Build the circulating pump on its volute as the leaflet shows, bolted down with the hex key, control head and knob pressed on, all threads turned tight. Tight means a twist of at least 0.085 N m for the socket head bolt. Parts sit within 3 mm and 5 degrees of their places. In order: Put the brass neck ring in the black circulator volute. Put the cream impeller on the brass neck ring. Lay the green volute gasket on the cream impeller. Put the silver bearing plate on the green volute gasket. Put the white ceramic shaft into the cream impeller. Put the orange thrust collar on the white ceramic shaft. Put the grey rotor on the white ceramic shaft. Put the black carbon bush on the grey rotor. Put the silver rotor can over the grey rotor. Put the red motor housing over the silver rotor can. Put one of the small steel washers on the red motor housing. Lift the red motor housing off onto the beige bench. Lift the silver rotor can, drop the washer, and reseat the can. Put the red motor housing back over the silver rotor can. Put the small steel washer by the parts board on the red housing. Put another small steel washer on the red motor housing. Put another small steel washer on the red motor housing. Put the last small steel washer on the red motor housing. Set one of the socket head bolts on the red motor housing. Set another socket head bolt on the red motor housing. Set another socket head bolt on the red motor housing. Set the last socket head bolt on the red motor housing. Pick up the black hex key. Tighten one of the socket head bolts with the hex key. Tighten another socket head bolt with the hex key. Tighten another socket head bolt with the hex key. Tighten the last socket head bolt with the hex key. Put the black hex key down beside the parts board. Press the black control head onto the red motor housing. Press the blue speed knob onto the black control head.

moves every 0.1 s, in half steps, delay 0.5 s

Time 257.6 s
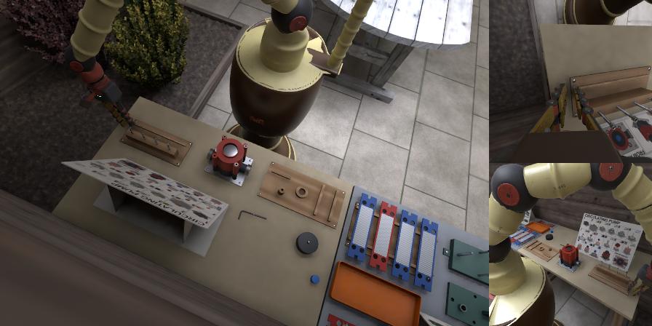C565 R410729396524596486587472460017e462584424

R505498509
R505498509
R504498507
R503498505
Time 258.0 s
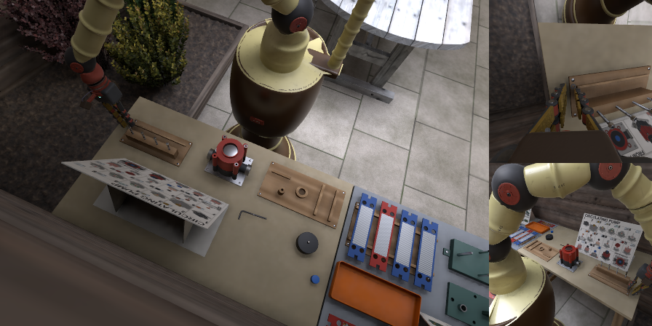C565 R410729396524596486588473460017e463584423

R503498505
hold
hold
hold
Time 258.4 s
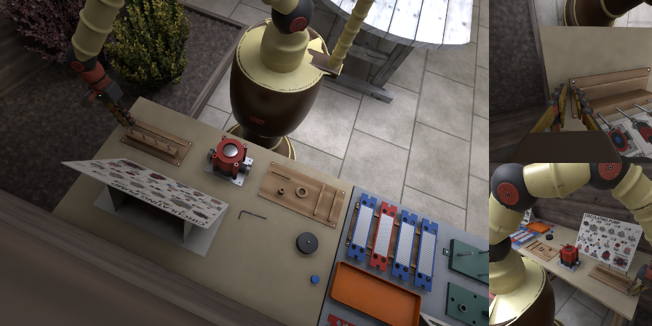C565 R410729397524596486588473460017e463584424

hold
R501498502
R499498503
R498500501
R498502501
R503504501
R503504501
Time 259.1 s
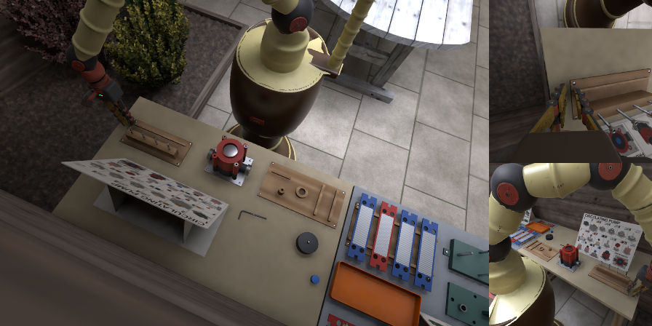C565 R410729398524596486588473460017e462584424

R503496501
hold
hold
hold
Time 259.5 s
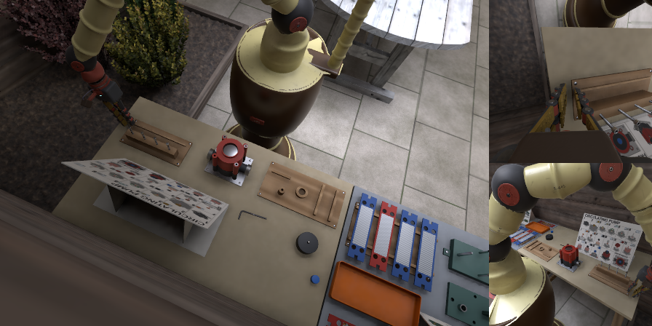C565 R409730398524596486588473460017e462585424

hold
hold
hold
R503498501
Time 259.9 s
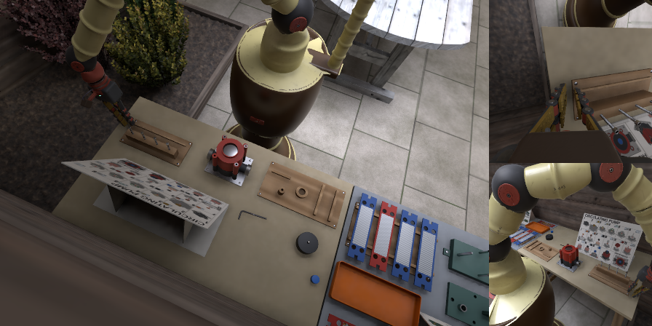C565 R409730398524596486588473460017e462585424

hold
hold
hold
hold
hold
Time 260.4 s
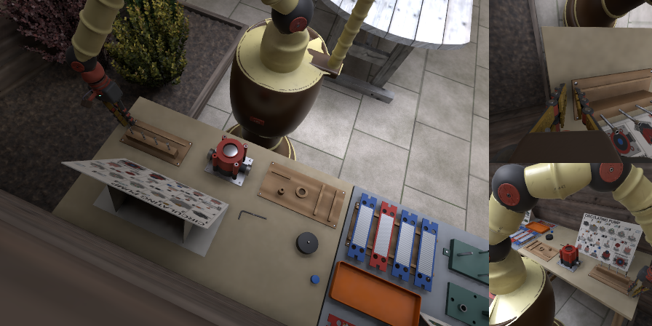C565 R409730398524596486588473460017e462585424

hold
R502500499
hold
R501500497
R498500496
R497500495
R497500495
R498500496
R498500496
R497500495
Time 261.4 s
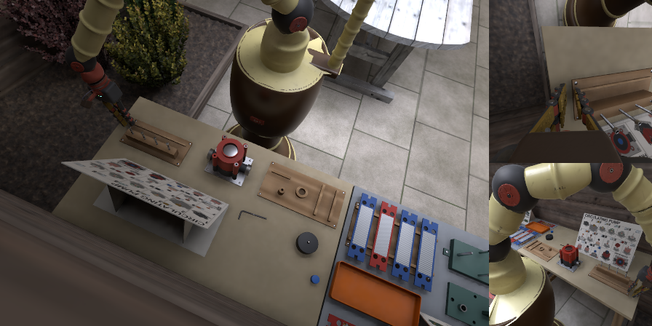C565 R409730397524596486588472460017e462585424

R497500495
R498500496
R499500498
hold
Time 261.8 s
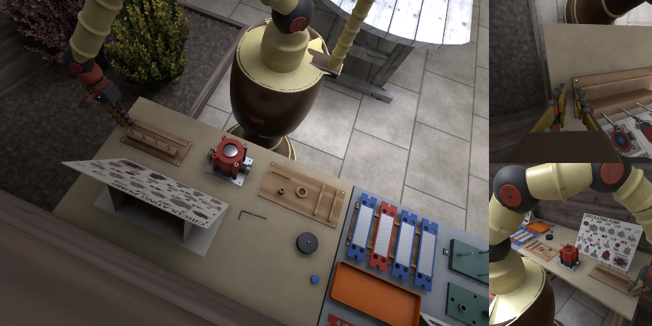C565 R409730397524596486588472461017e461586424

hold
hold
R502494499
R502488499
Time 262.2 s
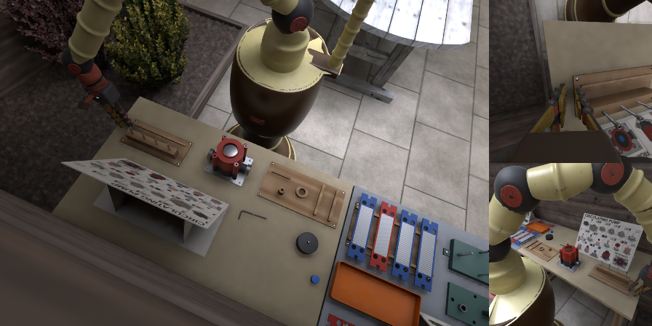C565 R408730396524596486588472461017e461587423

R507488496499498494500
R515488494498496488500
R517494493497496486500
R512496493497496490500
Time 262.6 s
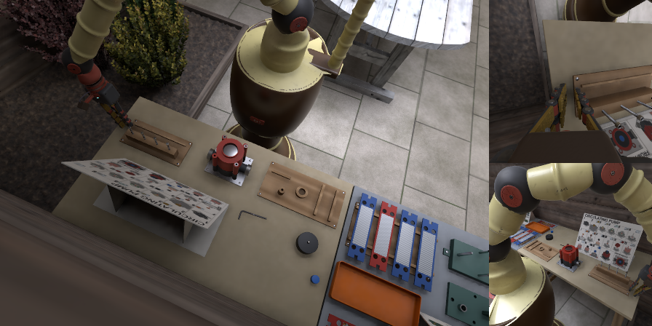C565 R408730396524596486588472461017e461587423

R508496498499498494500
hold
hold
hold
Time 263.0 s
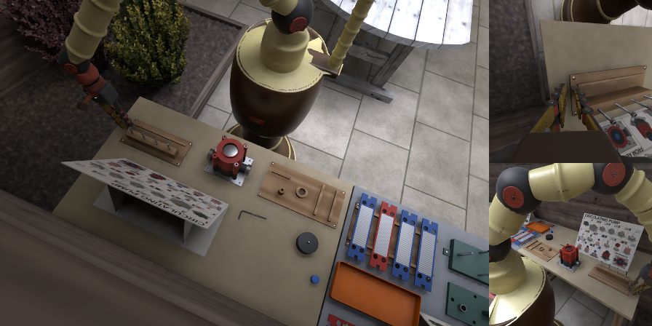C565 R409729395530594486587467462017e460587423

hold
hold
hold
hold
R498496501501500506500
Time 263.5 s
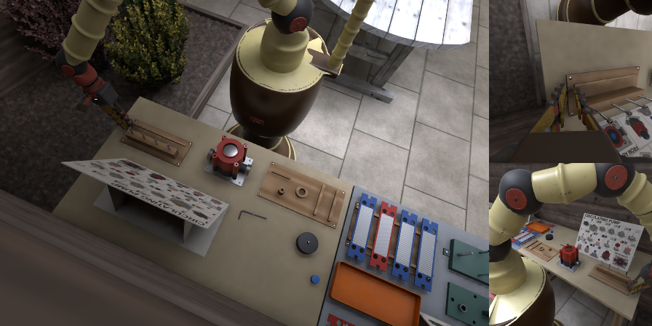C565 R410729394534593486586463463017e459589423

R495494503503500510500
R494494506505500513500
R492494506506500515500
R497498506506500511500
R501502506
R503504505
hold
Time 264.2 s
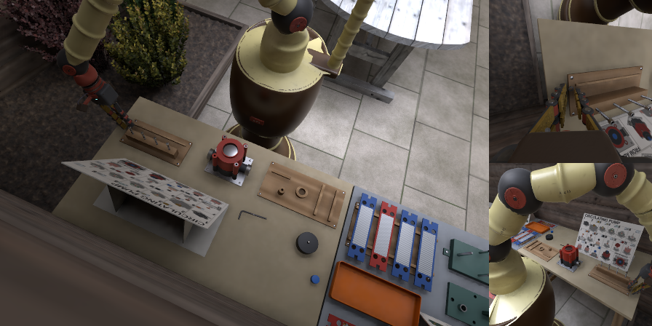C565 R409729394531594487587466463017e460588422

hold
hold
hold
hold
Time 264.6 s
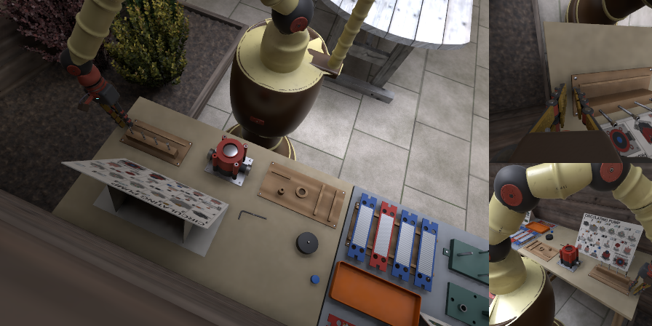C565 R408729395524597490589474462017e462586422

R503500501
R503502501
R503504501
R503504501
R503496501
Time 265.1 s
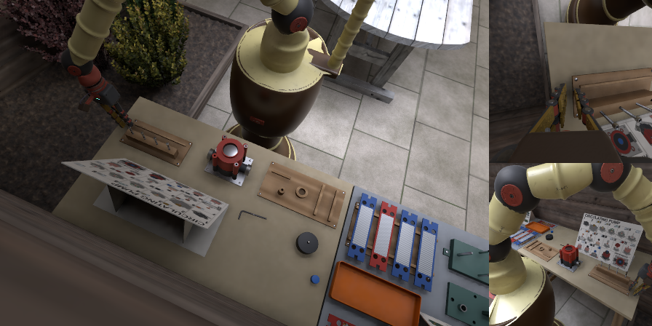C565 R408729396524597490589474462017e462586422

hold
hold
hold
hold
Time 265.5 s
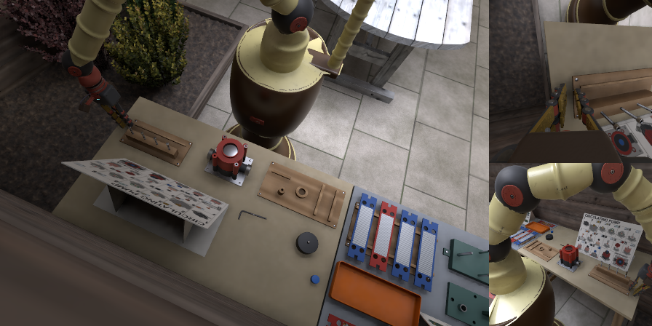C565 R408730396524596490589474462017e461586422

hold
R503498501
R502500499
R501500497
R500500496
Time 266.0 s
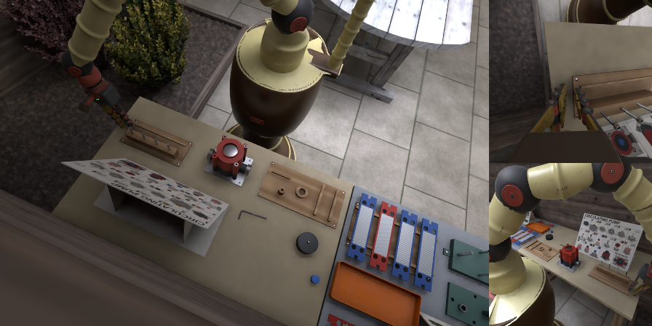C565 R408730396524596490589474462017e461586422

R498500496
R498500496
R500500496
R500500496
R500500496
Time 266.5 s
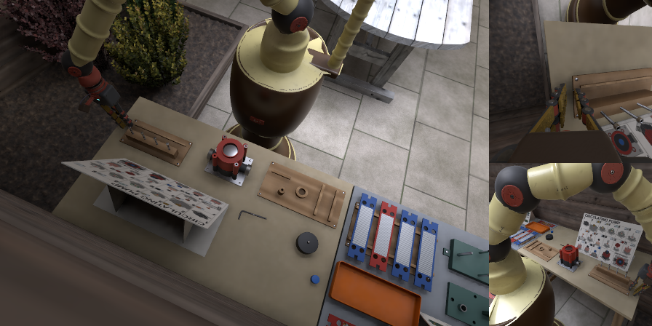C565 R408730395524596490589474462017e461586422

R499500494
R499500494
R498500496
R499500498
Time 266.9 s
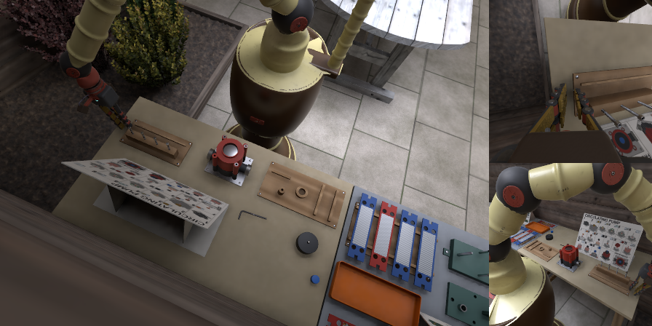C565 R407730394524596490589474462017e461587421

R499500498
hold
hold
hold
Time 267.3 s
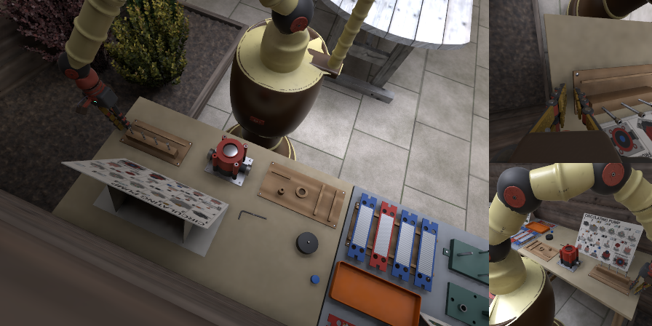C565 R407730393524596490589474462017e461588421

R504494500
R505488502498500501500
R512486505497500495500
R518490509494500489500
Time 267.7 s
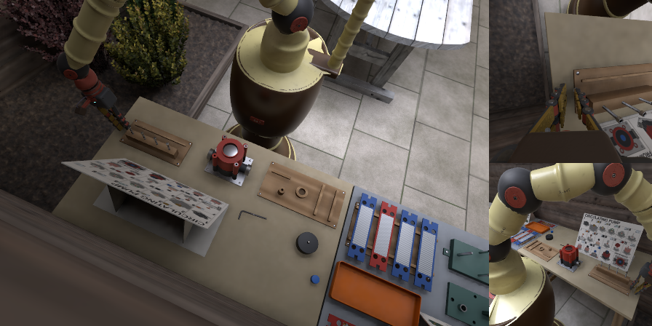C565 R406730393525596490589473462017e460588420

R520496508493500486500
R517496507493500488500
R511494503
hold
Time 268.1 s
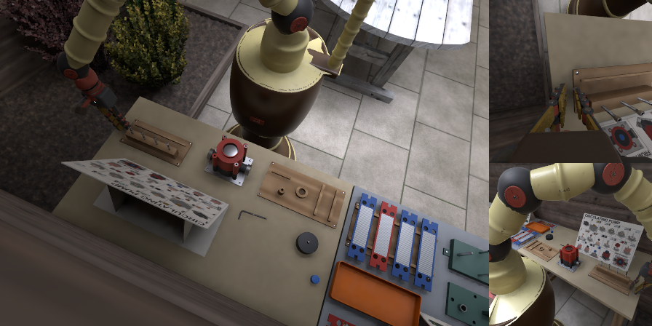C565 R407729393525596489589473462017e461587420

hold
hold
hold
hold
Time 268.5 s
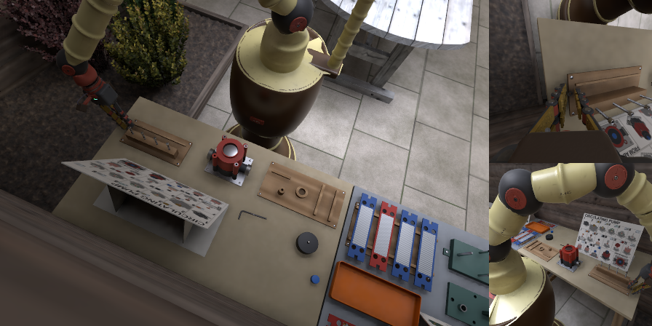C565 R410729394533593485586464464017e459589423

hold
hold
R504498503
hold
hold
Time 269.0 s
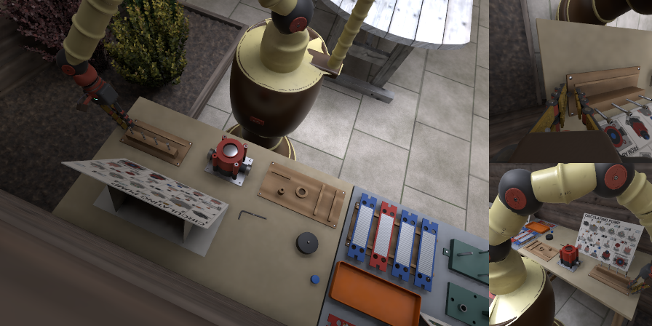C565 R410729394533593485586464464017e459589423

R503496501
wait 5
R503498501
R503502501501500497500
R503504501
R501506502
R501504502
R503504501
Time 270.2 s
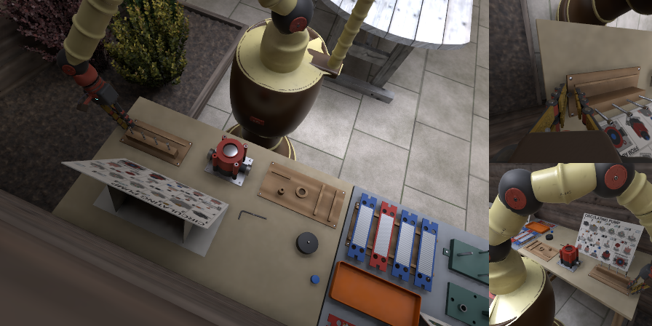C565 R410729394533593485586464464017e459589423

R504496500
hold
hold
hold
